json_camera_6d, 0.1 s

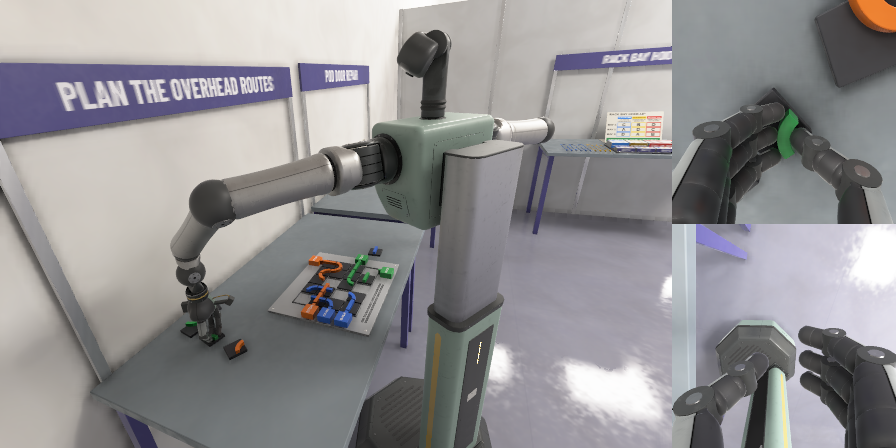R 541 -43 1450, 11 91 40, 99 -7 -12, 26, tips 0 -23 145, 23 21 146, 0 21 146, -23 21 146. L -394 344 1002, 5 90 44, 12 43 -89, 10, tips 0 14 145, 23 -9 147, 0 -13 148, -23 -8 147. Base. Camera 1550, -6 -91 -41
{"right": {"position": [0.541, -0.043, 1.450], "rotation": [0.086, -0.411, 0.907, 0.990, -0.067, -0.124], "gripper": 0.026, "thumb": [0.000, -0.023, 0.145], "index": [0.023, 0.021, 0.146], "middle": [0.000, 0.021, 0.146], "ring": [-0.023, 0.021, 0.146]}, "left": {"position": [-0.394, 0.344, 1.002], "rotation": [0.992, -0.100, 0.079, 0.115, 0.435, -0.893], "gripper": 0.010, "thumb": [0.000, 0.014, 0.145], "index": [0.023, -0.009, 0.147], "middle": [0.000, -0.013, 0.148], "ring": [-0.023, -0.008, 0.147]}, "base": [0.000, 0.000, 0.000]}

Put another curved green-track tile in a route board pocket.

{"right": {"position": [0.540, -0.044, 1.449], "rotation": [0.086, -0.411, 0.908, 0.990, -0.067, -0.124], "gripper": 0.026, "thumb": [0.000, -0.023, 0.145], "index": [0.023, 0.021, 0.146], "middle": [0.000, 0.021, 0.147], "ring": [-0.023, 0.021, 0.146]}, "left": {"position": [-0.393, 0.346, 1.003], "rotation": [0.992, -0.102, 0.078, 0.115, 0.437, -0.892], "gripper": 0.000, "thumb": [0.000, 0.002, 0.140], "index": [0.023, -0.002, 0.144], "middle": [0.000, -0.004, 0.144], "ring": [-0.023, -0.002, 0.144]}, "base": [0.000, 0.000, 0.000]}
